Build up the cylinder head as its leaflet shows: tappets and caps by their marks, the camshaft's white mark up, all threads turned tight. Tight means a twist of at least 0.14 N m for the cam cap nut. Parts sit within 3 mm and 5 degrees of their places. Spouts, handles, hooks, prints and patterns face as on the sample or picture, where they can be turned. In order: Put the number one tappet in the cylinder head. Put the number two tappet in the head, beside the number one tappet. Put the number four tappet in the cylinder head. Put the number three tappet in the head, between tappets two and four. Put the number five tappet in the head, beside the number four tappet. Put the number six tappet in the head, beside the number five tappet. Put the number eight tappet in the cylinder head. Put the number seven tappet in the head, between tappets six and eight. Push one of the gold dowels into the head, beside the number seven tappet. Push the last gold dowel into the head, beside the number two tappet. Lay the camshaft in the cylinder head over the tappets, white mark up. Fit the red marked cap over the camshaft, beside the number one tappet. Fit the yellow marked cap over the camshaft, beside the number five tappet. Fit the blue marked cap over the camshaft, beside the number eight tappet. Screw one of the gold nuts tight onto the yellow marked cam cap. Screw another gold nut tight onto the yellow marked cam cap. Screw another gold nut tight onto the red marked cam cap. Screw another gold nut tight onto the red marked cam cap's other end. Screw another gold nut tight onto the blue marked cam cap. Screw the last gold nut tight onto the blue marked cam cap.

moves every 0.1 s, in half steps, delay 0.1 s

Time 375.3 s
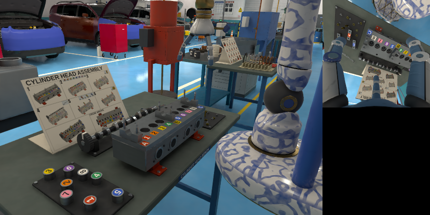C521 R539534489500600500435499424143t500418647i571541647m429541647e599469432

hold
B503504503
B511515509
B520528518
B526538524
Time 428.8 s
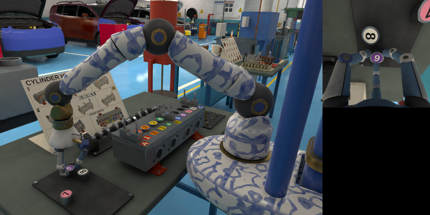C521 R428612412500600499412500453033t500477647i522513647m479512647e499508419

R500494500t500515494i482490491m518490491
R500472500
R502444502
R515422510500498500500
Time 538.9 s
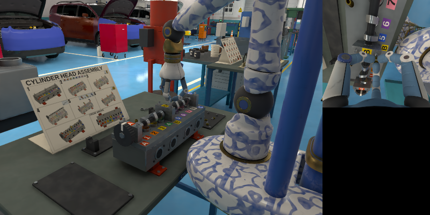C521 R511570461500600500560500420008t500488632i510506632m489506632e568468418

R500508500500496500500
R502516500500492500500
R500518500500488500500
R500516500500488500500
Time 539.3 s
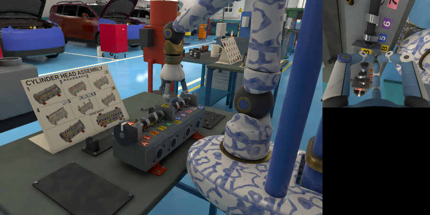C521 R511572460500600499563500422008t500488632i510506632m489506632e568468418

R500514500
R500512500
hold
hold
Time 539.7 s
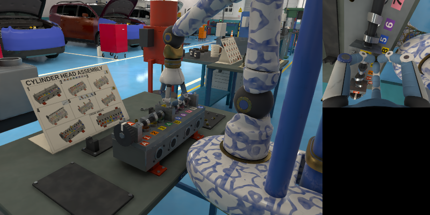C521 R511575460500600499567500426008t500488631i510506631m489506632e567468420

R500504500500546500500i493496495m507496495
R500504500500592500500t500506497i491495494m509495494
R500504500500612500500
R500504500500614500500
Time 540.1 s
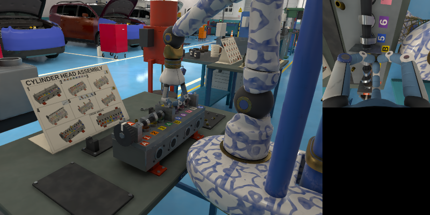C521 R511575460500600500540500408008t500488631i510506631m489506631e567468419

R500504500500616500500
R500504500500616500500
R500504500500616500500
R500504500500616500500
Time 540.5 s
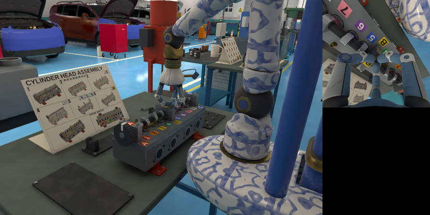C521 R511575460500600499460499409008t500488631i510506631m489506631e567468419

R500504500500614502500
R500504500500614502500
R500504500500616500500
R500504502500616500500
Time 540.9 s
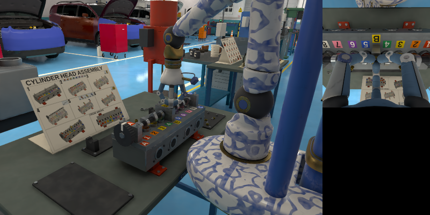C521 R511575460499600500405499468008t500488631i510506631m489506632e567468419

R500504502500616500500
R500504502500616500500
R500504502500614502500
R500504502500614502500
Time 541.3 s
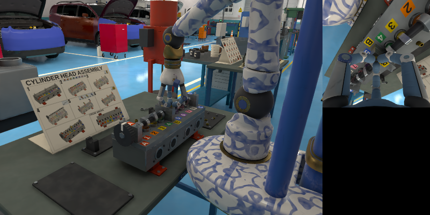C521 R511575460500600500413500550008t500488631i510506631m489506632e566469419

R500504502500616500500
R500504502500616500500
R500504502500614502500
R502504502500616502500
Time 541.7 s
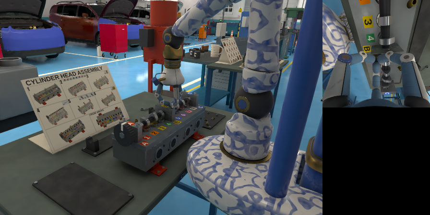C521 R511575460500600500478500598008t500488632i510506631m489506632e566469419

R502504502500616500500
R502504502500616500500
R502504500500616500500
R502504500500616500500
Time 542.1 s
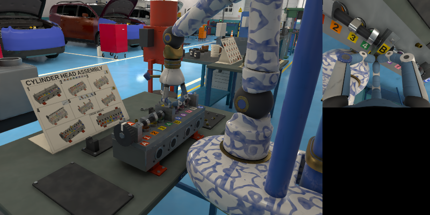C521 R511575460500600499558501582008t500488632i510506631m489506632e566469419

R502506500500614500500
R502506500500614500500
R502506500500616500500
R502506500500610500500t500505497i493496495m507495495
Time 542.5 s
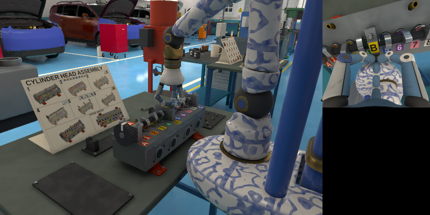C521 R511575460500600499599500512008t500488632i510506631m489506632e566469419

R500506500500576500500t500502499i497499498m503498498
R500506500500534500500t500499500i501500500m499500500
R500504500500472500500t500498500i501501500m499501500
R500504500500418498500t500497500i502501500m498501500
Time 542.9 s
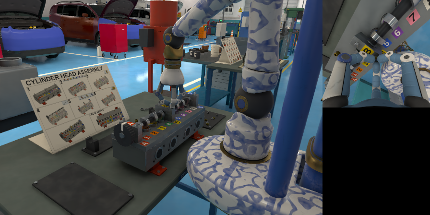C521 R511575460499600499591500459009t500488631i510506631m489506631e566469419

R500504500500392498500t500497501i503501501m497502501
R500502500500386500500i503501500
R500500500500386500500i502501500
R500498500500386500500t500499500i501501500
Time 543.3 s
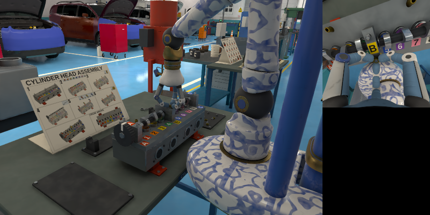C521 R511576460500600499596500527015t500485632i513507631m486508632e566469420

R500498500500388500500t500499500i501501501
R500500502500388500500
R500500500500386500500t500499501
R500500500498386498500m499501501
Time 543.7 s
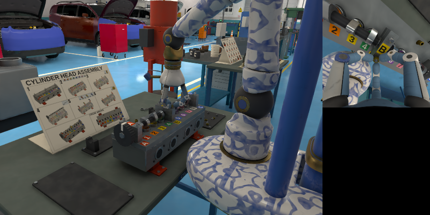C521 R511576460500600500545500589017t500484632i514508632m486508632e566469419

R502500500500386498500
R500500500500386500500
R500500500500388500500
R500500500500386498500
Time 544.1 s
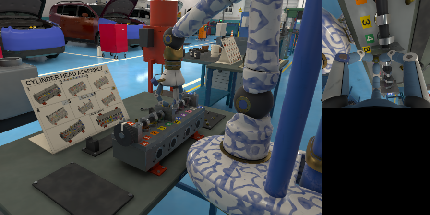C521 R511576460500600500464500593018t500483633i515508632m485509633e566469420

R500500500500386498500
R500498500498386500500
R500498500498386500500
R500500500500386500500
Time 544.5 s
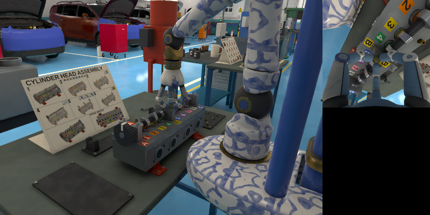C521 R511576460500600499407500536018t500483633i515508632m485509633e567469420

R500500502500386500500
R500500500500388500500
R500500500500388500500
R500500500502386500500
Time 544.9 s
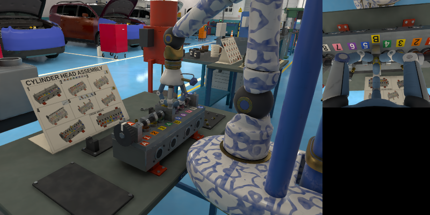C521 R511576460499600499411499455018t500483633i515508632m485509633e567469420

R500500500502386500500
R500500500500388498500
R500500500500386498500
R500500500500386500500
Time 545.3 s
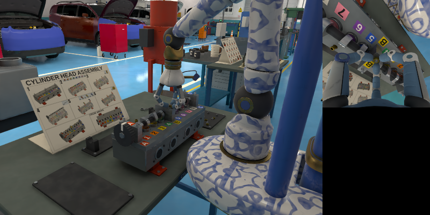C521 R511576460500600499473499404018t500483633i515508632m485509633e567469420

R500500500500386500500
R500498500500394500500t500503500i498499501m503498500
R500500500500424500500t500505500i496498501m504497500
R500500500500460500500t500505500i496498500m505497500
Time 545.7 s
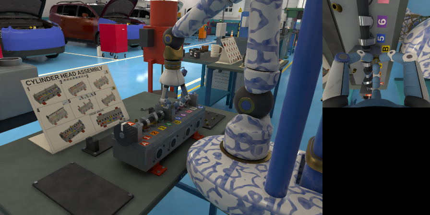C521 R511576460500600499552499415017t500484633i514508632m486509633e567469420

R500500500500484500500t500500499i495497500m502499500
Rt500501499i497498498m503498498
Rt500505496i493496494m507496494
Rt500506496i493496493m508496493
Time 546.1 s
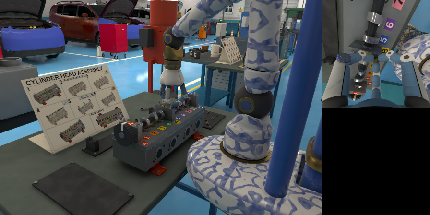C521 R511576460500600499567500426012t500486633i512506634m488507634e567469420

R500500500500508500500i493496495
R500500500500546500500m507496495
R500500500500588500500
R500500500500610500500t500505497i493496495
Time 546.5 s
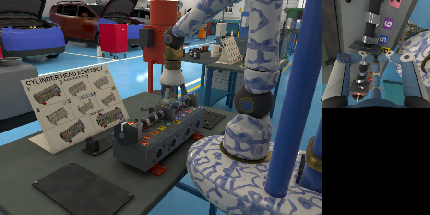C521 R511576460500600499557500418010t500487632i511506632m489506632e567469420

R500500500500614500500t500506496i492496494m508495494
R500500500500614500500t500507496i491495493m509494493
R500500502500614500500i490495493m510494493
R500500502500614500500
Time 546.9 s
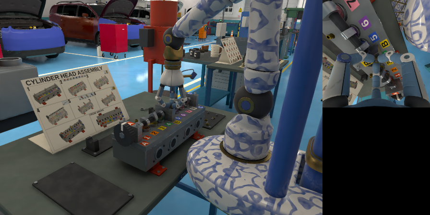C521 R511576460500600499478499402010t500487632i511506632m489506632e567469420

R500500500500614500500
R500500500500614500500
R500500500500612500500
R500500502500614500500
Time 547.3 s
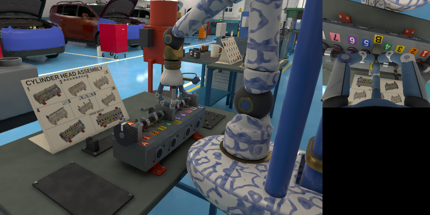C521 R511576460500600499413500450010t500487632i511506632m489507632e567469420

R500500502500614502500
R500500502500614502500
R500500500500614500500
R500500500500614500500
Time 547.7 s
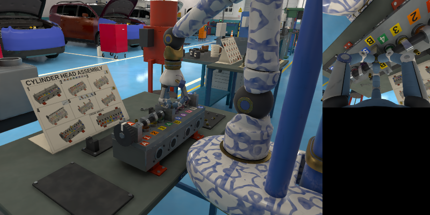C521 R511576460499600499405499531010t500487632i511506632m489507632e567469420

R500500502500612500500
R500500502500612500500
R500500502500614500500
R500500500500614502500
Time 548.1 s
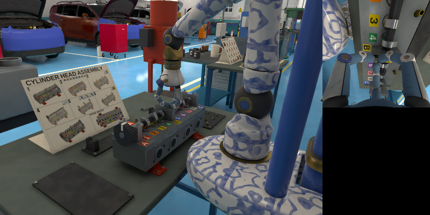C521 R511576460500600499459501591010t500487632i511506632m489506632e566469420

R500502500500614502500
R500502500500614500500
R500500500500612500500
R502500500500612500500
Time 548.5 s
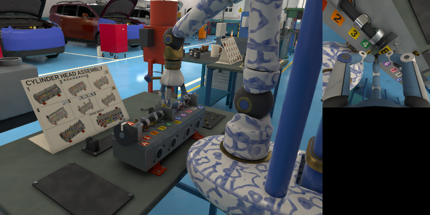C521 R511576460500600499540501591010t500487632i511506632m489506632e566469420

R502502500500614500500
R500502500500614500500
R500502500502614500500
R500502500500614500500
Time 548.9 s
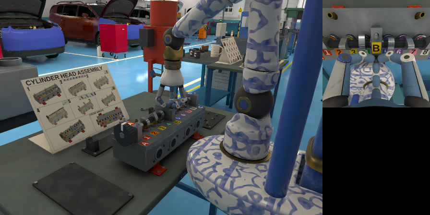C521 R511576460500600499595501532010t500487632i511506632m489506632e566469420

R500502500500608500500t500505497i493495495m507495495
R500502500500576500500t500502499i497498498m503498498
Rt500499500i501500500m499500500
R500502500500468500500i501501500m499501500
